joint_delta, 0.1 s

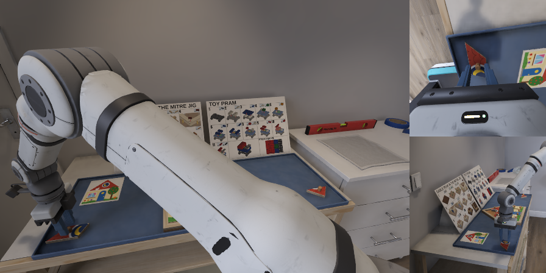R joints -51 57 75 0 48 -38, 474 510 47, 0 0 -100, 100 -2 0, 30. Torso joints 530. Camera 22 165 548, 87 -15 -47, -17 -98 -1

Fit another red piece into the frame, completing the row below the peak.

R498509501493490506470
